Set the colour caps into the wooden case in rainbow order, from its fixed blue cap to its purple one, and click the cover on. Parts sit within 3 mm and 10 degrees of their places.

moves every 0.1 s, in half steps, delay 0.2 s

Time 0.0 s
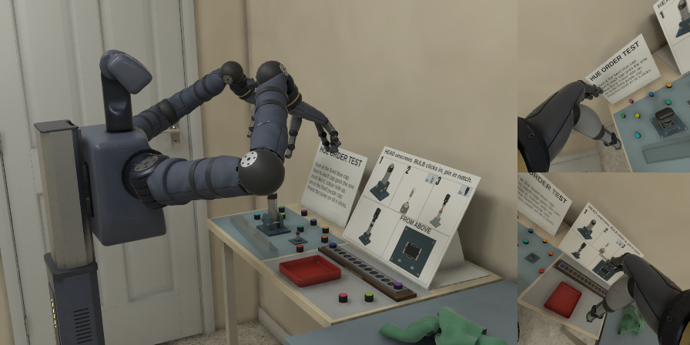C514 R530589656500600500590500544096t515488623i521606624m504606625r487607622l472604602e500581575 L505599772500600500410500456096t515512623i521394624m504394625r487393622l472396602e422585804

hold
R500498500 L500498500
R500490500e500492500 L500490500e500492500
R500482500e500480500 L500482500e500482500
R500474500e500472500 L498472499e499472502
R498466499e500466500 L498466499e499464502
R498458499e500458500 L499458502e500458500
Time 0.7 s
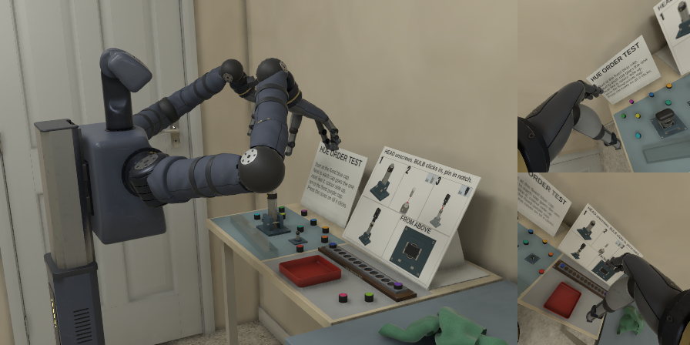C514 R530587656500600500590500544096t515488623i521606624m504606625r487607622l472604602e500579575 L505597772500600500410500456096t515512623i521394624m504394625r487393622l472396602e422583803

R500450500e500452500 L500452500e500454500
R500444500e501450503 L500444500e501450498
R500448500e503454504 L500446500e501452498
R500456500e502456501 L500456500e500456500
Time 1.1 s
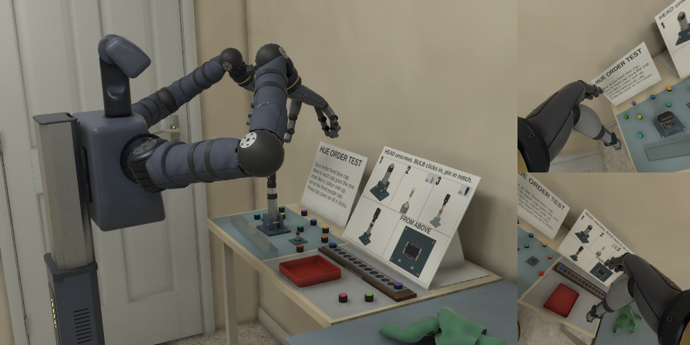C514 R530579656500600500590500544096t515488623i521606624m504606625r487607622l472604602e500570575 L505589772500600500410500456096t515512623i521394624m504394625r487393622l472396602e422574803

R500456500e500456500 L500456500e500456500
R500454500e500456500 L500456500e500456500
R497456501e500456500 L500456500e500456500
R497456501e500456500 L500456500e500458500
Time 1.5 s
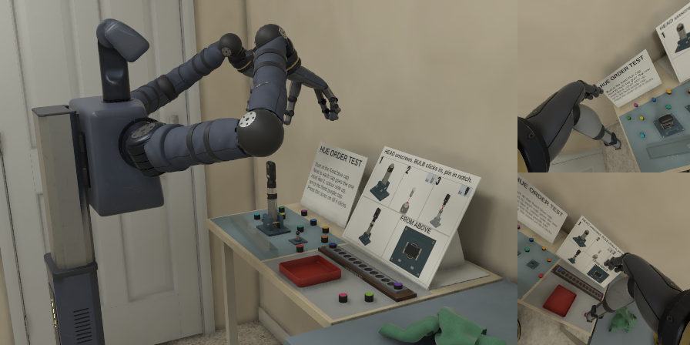C514 R530568656500600500590500544096t515488623i521606624m504606625r487607622l472604602e500559576 L505578772500600500410500456096t515512623i521394624m504394625r487393622l472396602e422564803

R500458500e500458500 L498458499e500460500
R500458500e500460500 L498458499e500460500
R500460500e500460500 L500460500e500460500
R500462500e498460499 L500462500e500460500
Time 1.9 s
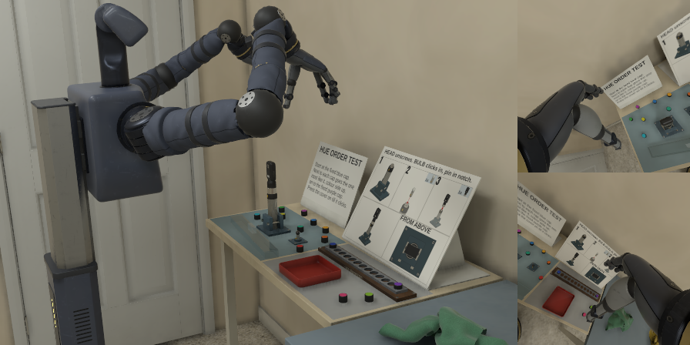C514 R530557656500600500590500544096t515488623i521606624m504606625r487607622l472604602e500550576 L504567772500600500410500456096t515512623i521394624m504394625r487393622l472396602e423554803

R500464500e500464500 L500464500e500462500
R500464500e500464500 L500462500e500464500
R500464500e500464500 L500462500e500464500
R500464500e500464500 L500464500e500464500
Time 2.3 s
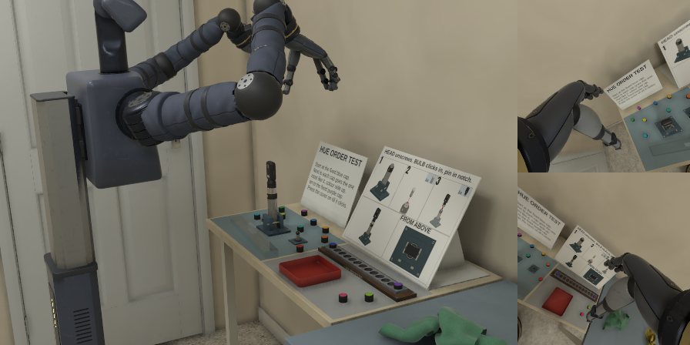C514 R530548656500600500590500544096t515488623i521606624m504606625r487607622l472604602e500541576 L505559772500600500410500456096t515512623i521394624m504394625r487393622l472396602e423546803

R500466500e501464498 L500466500e499464502
R500460500e500460500 L500462500e499460502
R498456499e500458500 L500456500e500458500
R498456499e500458500 L497456501e500458500
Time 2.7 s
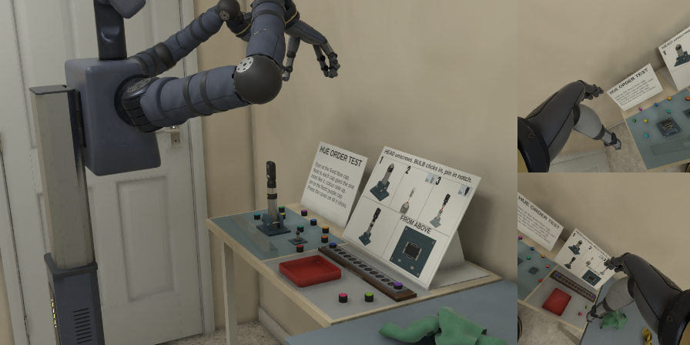C514 R530541656500600500590500544096t515488623i521606624m504606625r487607622l472604602e500533576 L505551772500600500410500456096t515512623i521394624m504394625r487393622l472396602e423538803

R500458500e500458500 L498458499e500458500
R500460500e498458499 L500460500e500458500
R500462500e498460499 L500462500e500460500
R500464500e500462500 L500462500e500462500
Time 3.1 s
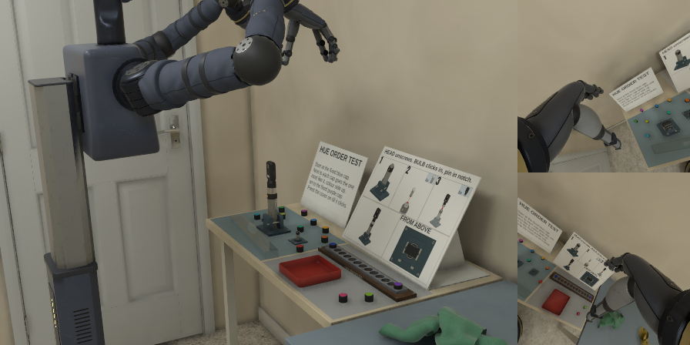C514 R530531656500600500590500544096t515488623i521606624m504606625r487607622l472604602e500524576 L504541772500600500410500456096t515512623i521394624m504394625r487393622l472396602e422528803

R500468500e499464497 L500468500e499464502
R500476500e497470496 L500476500e496472503
R498486499e499482497 L499486502e497484501
hold
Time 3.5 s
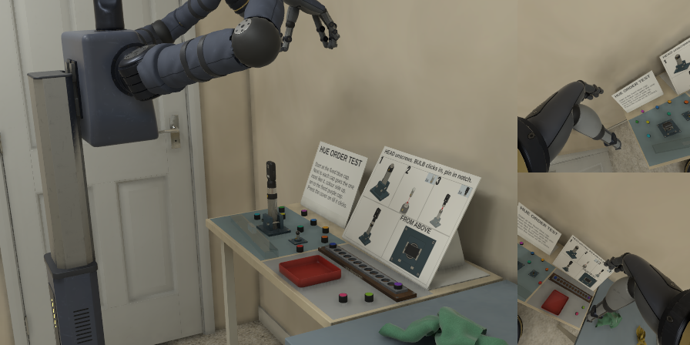C514 R530524656500600500590500544096t515488623i521606624m504606625r487607622l472604602e500515576 L505534772500600500410500456096t515512623i521394624m504394625r487393622l472396602e422520803

hold
hold
hold
hold
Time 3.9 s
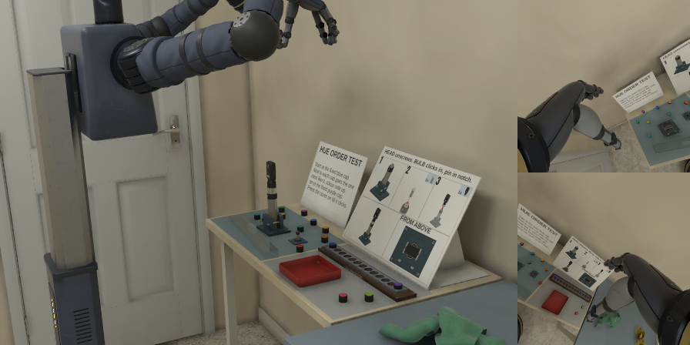C514 R529522656500600500590500544096t515488623i521606624m504606625r487607622l472604602e500513575 L504532772500600500410500456096t515512623i521394624m504394625r487393622l472396602e422518804

B500500499
B501500494
B503500484
L501500498 B506500472
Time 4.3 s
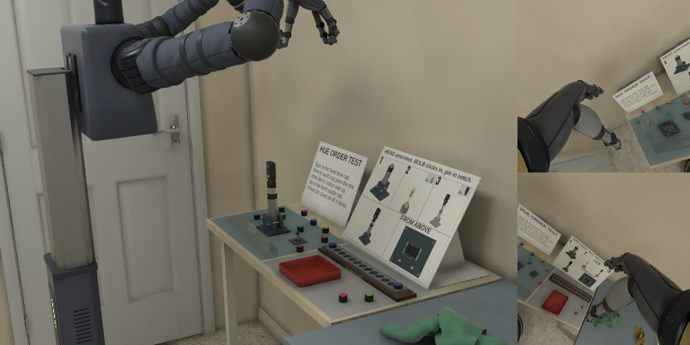C514 R530521656500600500590500544096t515488623i521606624m504606625r487607622l472604602e500513575 L505532772500600500410500456096t515512623i521394624m504394625r487393622l472396602e422518804

L505500496 B508500462
B510500452
R503500495 L505500496 B511499444
B513499437
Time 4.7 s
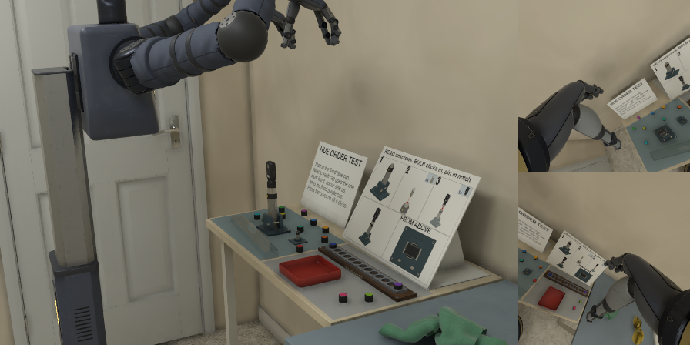C514 R530521645500600500594500535096t515488623i521606624m504606625r487607622l472604602e494513569 L516532763500600500406500465096t515512623i521394624m504394625r487393622l472396602e434518802

B514499431
L499498497 B515499427
R501500498 B515499423
B516499422
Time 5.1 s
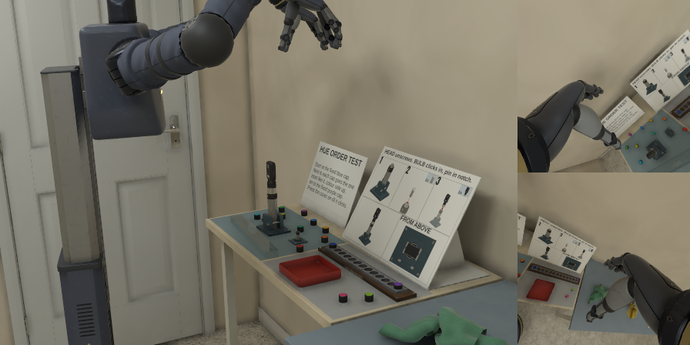C514 R528521621500600500599500516096t515488623i521606624m504606625r487607622l472604602e478513554 L538532739500600500401500484096t515512623i521394624m504394625r487393622l472396602e464518795

R499500497 B516499421
B516499423
B515499426
B514499431
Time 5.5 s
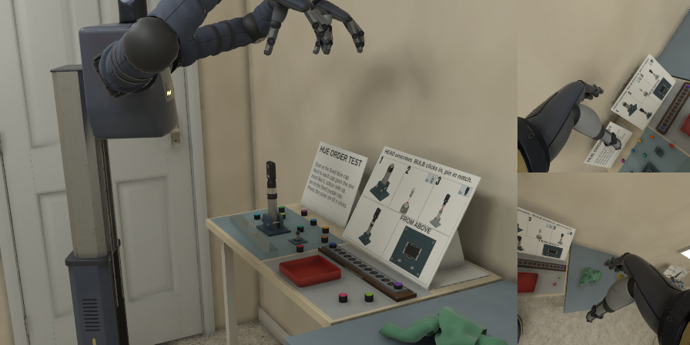C514 R519521593500600500600500492096t515488623i521606624m504606625r487607622l472604602e455513541 L557532706500600500400500508096t515512623i521394624m504394625r487393622l472396602e498518778

B513499437
B511499444
B510499452
L498500504 B508499462
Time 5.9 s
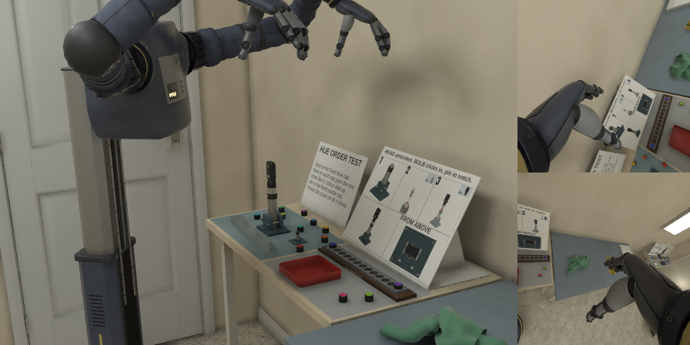C514 R508521574500600500597500474096t515488623i521606624m504606625r487607622l472604602e432513534 L566532678500600500404500526096t515512623i521394624m504394625r487393622l472396602e524518756

R500500504 L500500504 B506499472
B503500483
R502498505 L499498506
hold
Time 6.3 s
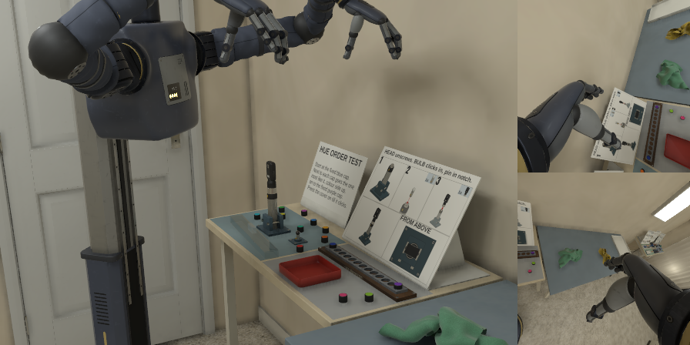C514 R498522563500600500593500462096t515488623i521606624m504606625r487607622l472604602e418513532 L569532659500600500407500538096t515512623i521394624m504394625r487393622l472396602e537518741

hold
hold
hold
hold
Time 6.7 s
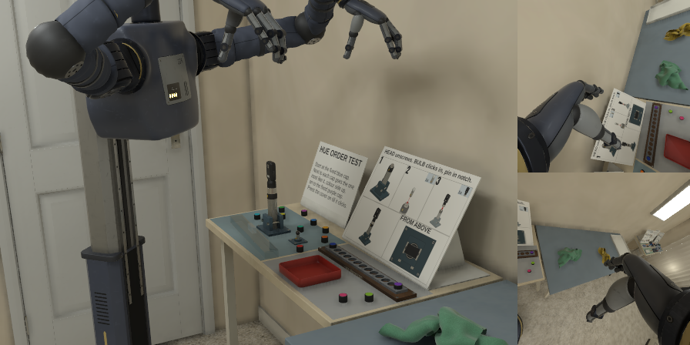C514 R497521563500600500592500461096t515488623i521606624m504606625r487607622l472604602e417513532 L569531658500600500408500539096t515512623i521394624m504394625r487393622l472396602e538518740

hold
Li501500500r500508501l500501501
Li502500500m501500500r500538496l502520507
Li502500500m502500500r502563471l505552498
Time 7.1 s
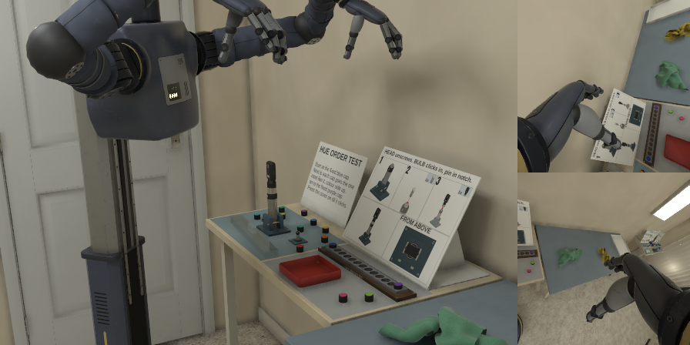C514 R498522562500600500592500461096t515488623i521606624m504606625r487607622l472604602e417513532 L569532658500600500408500539096t515512623i521394624m504394625r487393622l472396602e538518740

Lr502552451l507562471
Lr502525452l505540452
Lr501504474l502512464
Ll500499483
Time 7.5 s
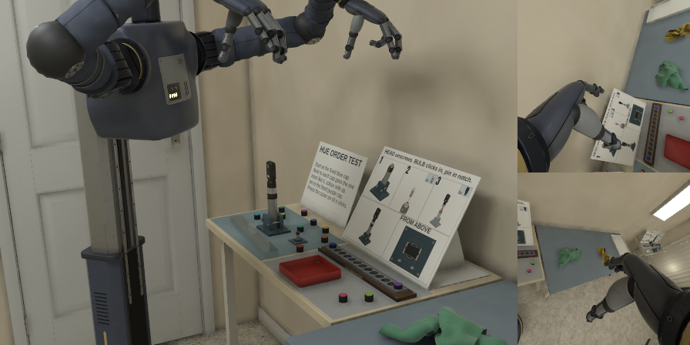C514 R498521562500600500592500461096t515488623i521606624m504606625r487607622l472604602e417513532 L569532658500600500408500539096t515512623i523394624m506394625r489459583l478458588e538518740

hold
L505504503500502500500t500492501i501511501m500508500r500500498l500500497
L514514507500506500500t500488501i501515501m500512500
L528530510500514500500t500488501i500513500m500512500r500500499
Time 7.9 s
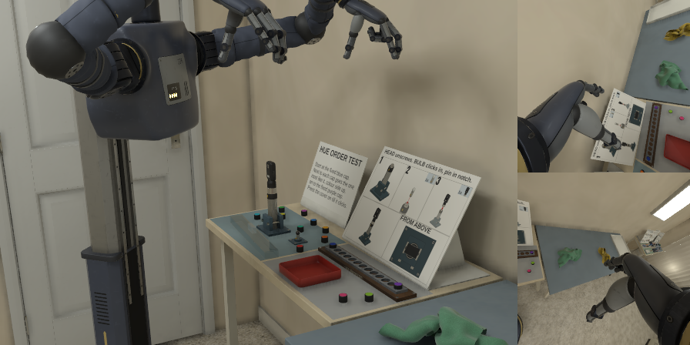C514 R498521562500600500592500461096t515488623i521606624m504606625r487607622l472604602e417513532 L569532658500600500408500539096t515512623i523394624m506394625r490460567l478461561e538518740

L543544513500524500500t500488500i500511500m500512500
L551554515500530500500t500487500i500512500m500512500
L549558514500534500500t500488500i500512500m500512500
L543562513498536499500t500488500i500512500m500512500
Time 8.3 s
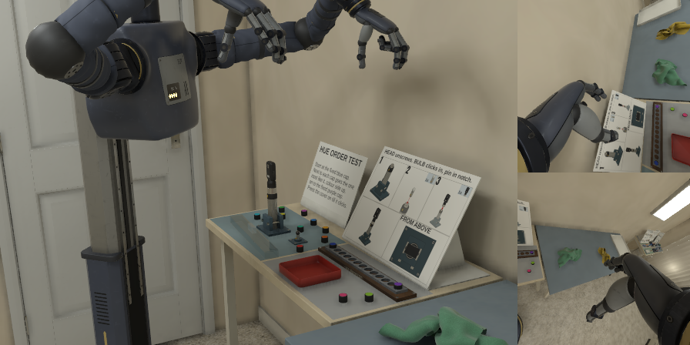C514 R497521562500600500592500461096t515488623i521606624m504606625r487607622l472604602e417513532 L576539660500600500414499551069t515496624i524414625m506410625r490460566l478461560e537522744

L539566511498536499500t500489500i500505500m500512500
L537572515500536500500t500490500i500505500m500505500
L536580518500536500500t500498500i500504500m500505500
L533588524498534499500t500497500e489538517
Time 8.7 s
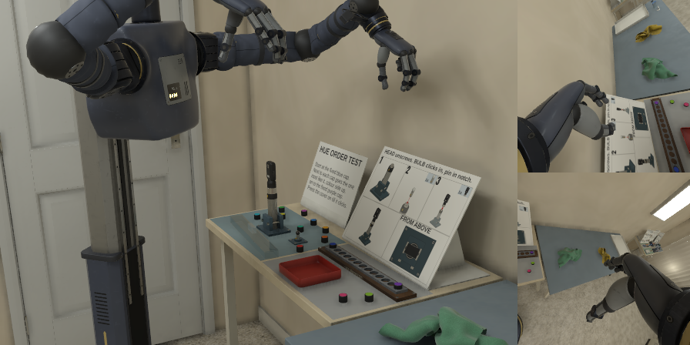C514 R498521562500600500592500461096t515488623i521606624m504606625r487607622l472604602e417513532 L586553663500600500431500572040t515481624i524426625m506426625r490460566l478461560e536531748

L526596527498532499500t500493499i499504500m500505499r500500499e490536515
L519600532500528500500t500498500i500501500m500501500r500499500e488538514
L512602533501524498500i500499500r500500501e485542517
L503600533501520498500r500500501e485538517
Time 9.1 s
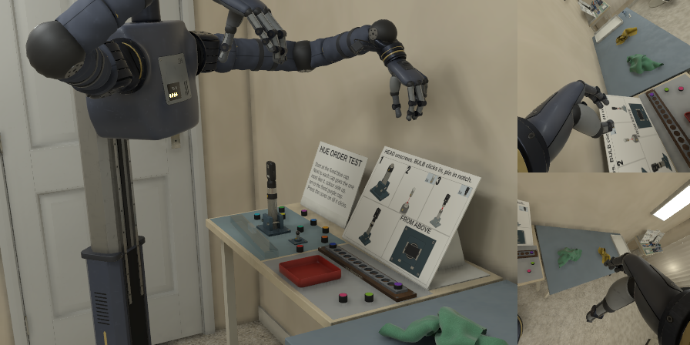C514 R498522562500600500592500461096t515488623i521606624m504606625r487607622l472604602e417513532 L592573668499600500451500587029t515475624i523431625m506430625r490460566l478461560e534539751

L495600536500516500500i500499500e481538519
L489598535500514500500e477536522
L482600536500512500500e477534522
L475598535500510500500e474532525
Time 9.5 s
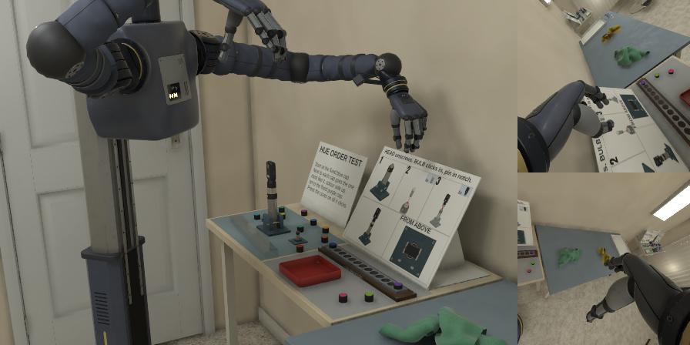C514 R498521562500600500592500461096t515488623i521606624m504606625r487607622l472604602e417513532 L593595676500600500464500593032t515477624i524429625m506429625r490460566l478461560e531548754

L468596535500508500500e474530525
L460594533500506500500
L456590533500506500500
L454586537
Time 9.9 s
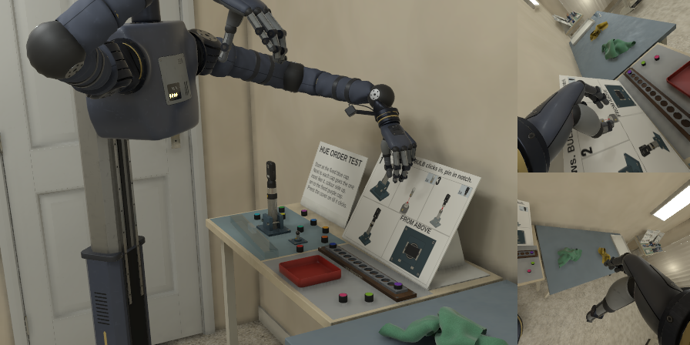C514 R498521562500600500592500461096t515488623i521606624m504606625r487607622l472604602e417513532 L587617683500600500471500596032t515477624i524429625m506429625r490460566l478461560e526555759

L450584540500504500500
L446582544
L442578547498502499500
L440570555500502500500
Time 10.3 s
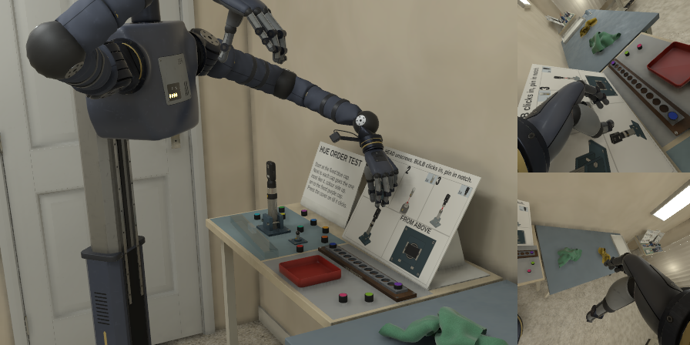C514 R498521562500600500592500461096t515488623i521606624m504606625r487607622l472604602e417513532 L576636692500600500475500597032t515477624i524429625m506429625r490460566l478461560e519561765

L439562561500502500500e466498534
L440554568
L442546578
L443534583
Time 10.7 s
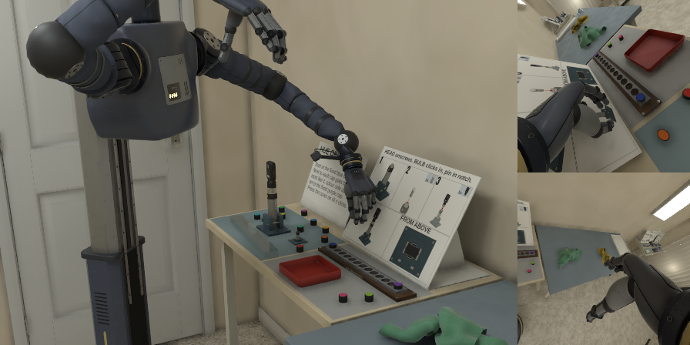C514 R498521562500600500592500461096t515488623i521606624m504606625r487607622l472604602e417513532 L565650702500600500476500597032t515477624i524429625m506429625r490460566l478461560e511562773

L447524590
L449516593
L453508595
L457504597
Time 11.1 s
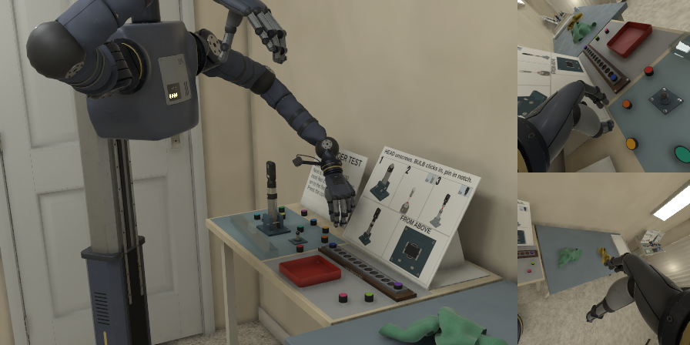C514 R498521562500600500592500461096t515488623i521606624m504606625r487607622l472604602e417513532 L551658723500600500476500597032t515477624i524429625m506429625r490460566l478461560e502559782

L461502597
L465504590
L472506576
L480510555
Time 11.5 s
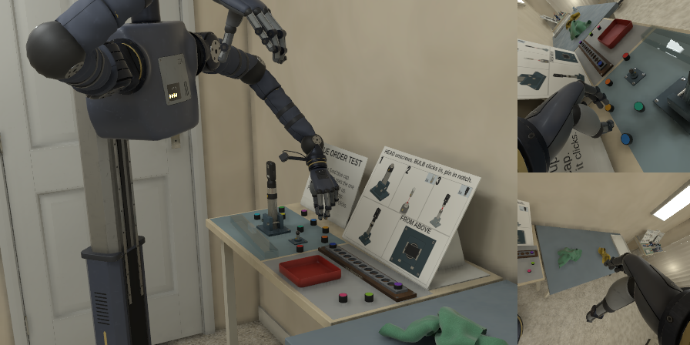C514 R498521562500600500592500461096t515488623i521606624m504606625r487607622l472604602e417513532 L542659745500600500476500597032t515477624i524429625m506429625r490460566l478461560e494551789

L488514532
L495512513
L498506504
hold
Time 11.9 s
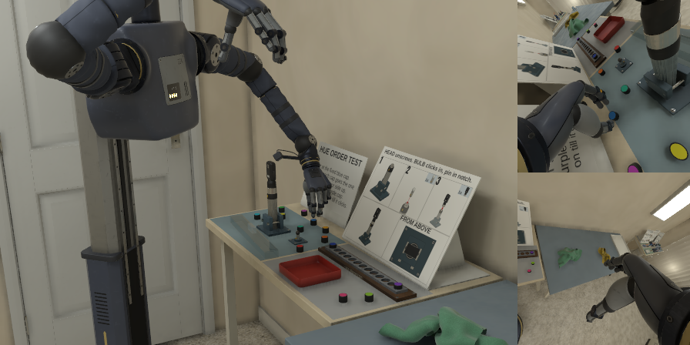C514 R498521562500600500592500461096t515488623i521606624m504606625r487607622l472604602e417513532 L539661755500600500476500597032t515477624i524429625m506429625r490460566l478461560e492549790

hold
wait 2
L500508500e494514499
L502518501t500497500i500503500m500503500e488526496
L502524501t501492498i500504499m500504499r500500499e492532494
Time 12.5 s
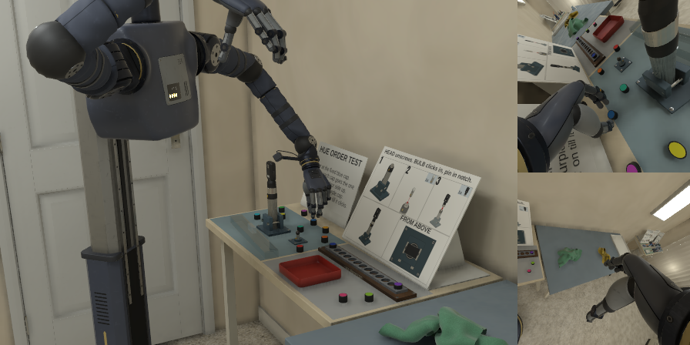C514 R498521562500600500592500461096t515488623i521606624m504606625r487607622l472604602e417513532 L539662755500600500476500597032t515477624i524429625m506429625r490460566l478461560e492550790

L502524501t500497500i500503500m500503500e492530494
L500518500t500496499i500502499m500502499e491524495
L500512500t501487497i499507499m500506498r500500498l501499498
Lt500498500i500501500m500501500r500500501l501500500
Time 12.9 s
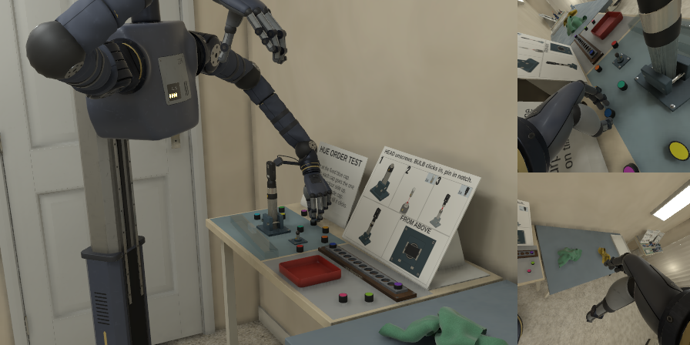C514 R498521562500600500592500461096t515488623i521606624m504606625r487607622l472604602e417513532 L539666755500600500476500597024t516471624i524433625m506433625r490460566l478461560e490556789

Lt501490497i499505499m500505499r500500499l501500499
Lt501486495i499508497m500508497r500500497l500500497
Lt502478491i499512496m500511495r500500497l501500497
L500498500t502479491i499512496m500511495r500500497l501500497
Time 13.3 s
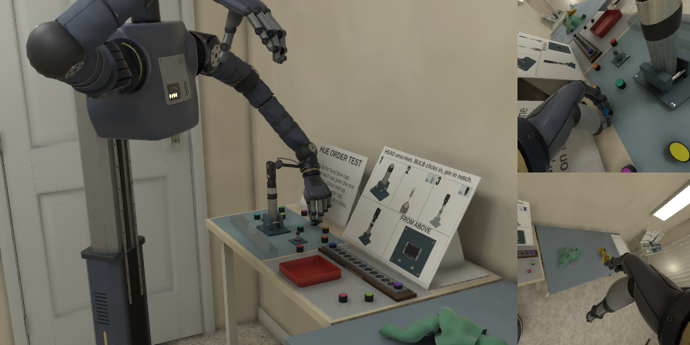C514 R498521562500600500592500461096t515488623i521606624m504606625r487607622l472604602e417513532 L539668755500600500476500597016t516467623i523435625m506436624r490460565l479461559e489558789

L500486500t502480493m500510497r500500497l501499498
L500472496500502500500t501486496i498509498m500508498l500500498e495480509
L506462471500510500500r500500497l500500498
L509460444500520500500t501486495l500500498
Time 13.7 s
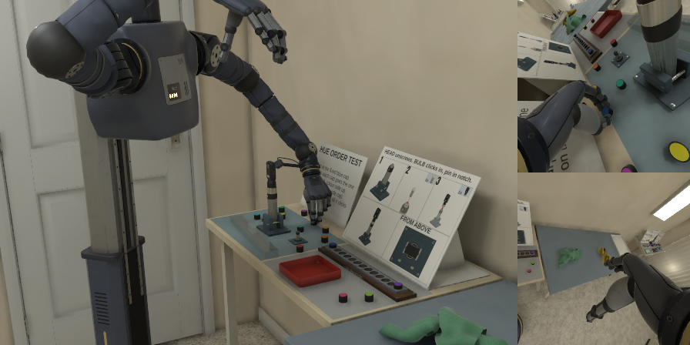C514 R498521562500600500592500461096t515488623i521606624m504606625r487607622l472604602e417513532 L539667755500600500476500597012t516464622i524437624m506437624r490460561l479461555e489557789

L515464420498528499500t501485494r500499498l500499498
L519472402497532501500
L520474396497534501500
L520476396497534501500r499499499l500499499
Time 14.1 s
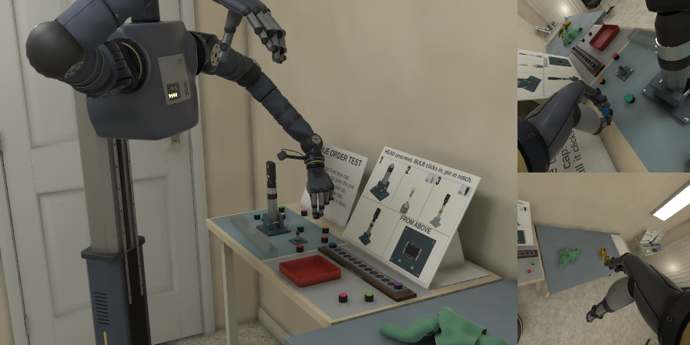C514 R497521563500600500592500461096t515488623i521606624m504606625r487607622l472604602e417513532 L540659747501600500486500599013t516465623i523437625m506438624r490460558l479460553e491553789

L519486395497534501500t502482493i499510497m499509496
L519496393500536500500t502485495i499509497m499507497l500499499
L519502393500536500500t502482493i498510496m500509496r500499499
L521504394497534501500t501485495i498509497m500507497
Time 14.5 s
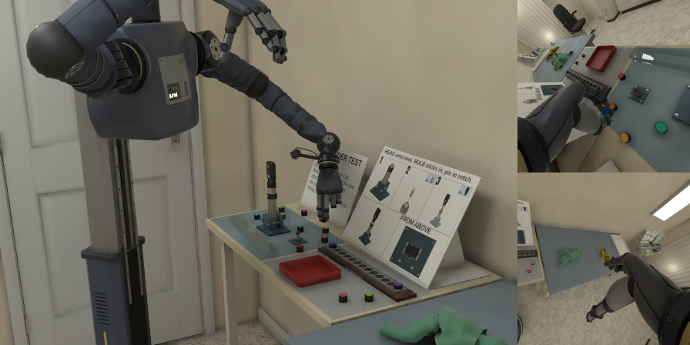C514 R498521562500600500592500461096t515488623i521606624m504606625r487607622l472604602e417513532 L545654721500600498515502599013t516465623i524437625m506438624r490459557l478459551e498563782

L520504400497532501500t502482494i498511497m500509497r500498499e551544423
L517506412498530499500t502483494i499510497
L512518438500520500500
L505530464500512500500
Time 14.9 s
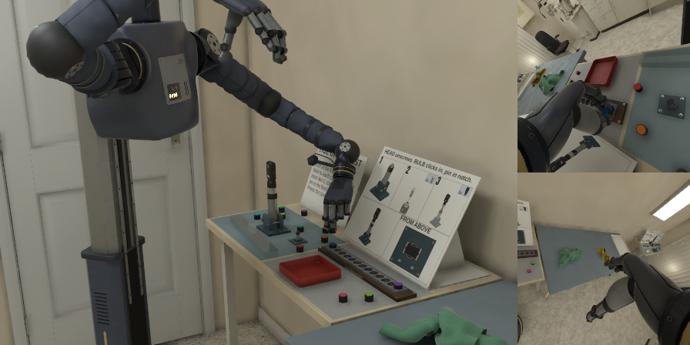C514 R498521562500600500592500461096t515488623i521606624m504606625r487607622l472604602e417513532 L549655698498600497540503591013t516465623i523437625m506438624r490458556l478458551e508576766

L501532485t502480492i498512496m500510496
L499526497t501483494i498510497m500508497
L499514502
hold
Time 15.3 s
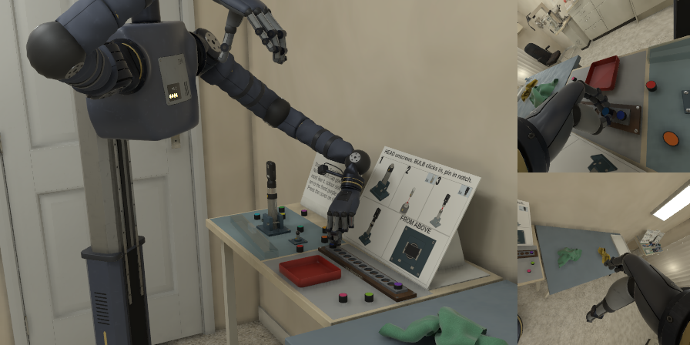C514 R498521562500600500592500461096t515488623i521606624m504606625r487607622l472604602e417513532 L551660688498600497551503586012t516465623i524438625m506438625r490457556l478458551e512581755

L500500500
hold
hold
hold
hold
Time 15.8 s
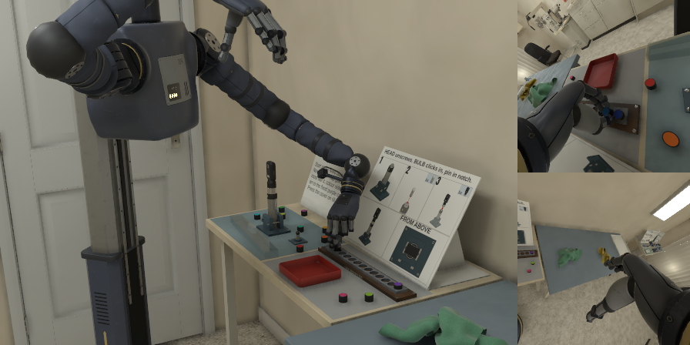C514 R498521562500600500592500461096t515488623i521606624m504606625r487607622l472604602e417513532 L550662688499600497550503586012t516465623i524438625m506438625r490457556l478458551e512582754

L500500500
L501502498
L502506496
L501508498
L500510500
L500512500
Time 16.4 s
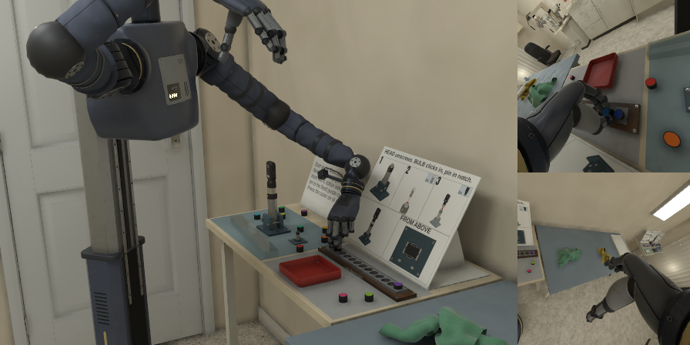C514 R498521562500600500592500461096t515488623i521606624m504606625r487607622l472604602e417513532 L551663688498600497550503586012t516465623i524438625m506438625r490457556l478458551e512582753

L500508500
hold
Lt502481493i498511496m500509496
Lt502483494
